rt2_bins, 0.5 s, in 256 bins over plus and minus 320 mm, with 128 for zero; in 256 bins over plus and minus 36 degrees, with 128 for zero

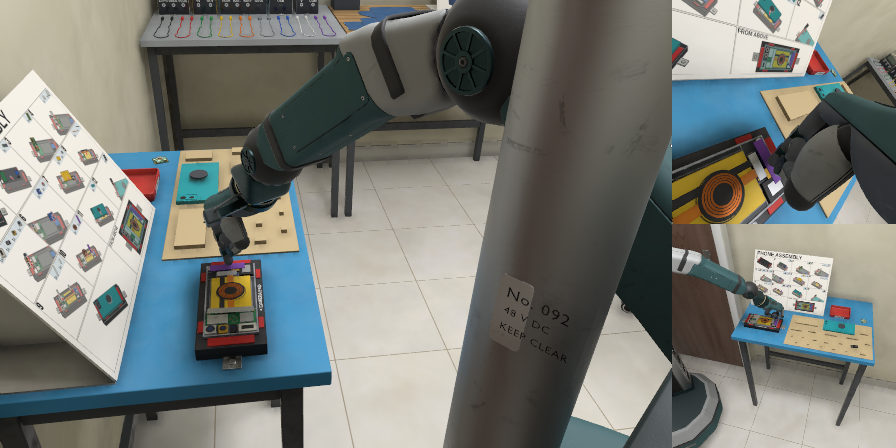R 156 697 47, 0 0 -100, 16 99 0, 0, tips 21 44 80, 18 46 124, 6 44 74. Base. Camera -253 110 542, 63 57 -53, 69 -73 3

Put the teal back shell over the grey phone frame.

0 128 128 132 128 128 128 255 128 128 130 128 130 128 128 128 128 128 128 128
